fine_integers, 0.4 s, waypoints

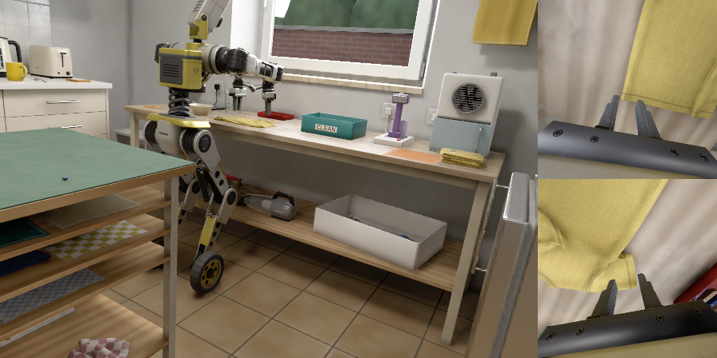R 584 -64 837, 7 -6 -100, 70 71 1, 37. L 546 135 837, 0 0 -100, -100 -1 0, 29. Base. Camera -1413 -1326 1121, 82 50 -28, 54 -84 8
58359,-6370,83701,11583,28259,-454,3654,54608,13532,83702,22307,-22045,-3,2920,0,0,0

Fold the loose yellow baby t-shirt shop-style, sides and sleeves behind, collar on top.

58955,-6319,79665,10764,28555,-628,3354,54632,13517,79505,22235,-21974,-221,2620,-21,0,0
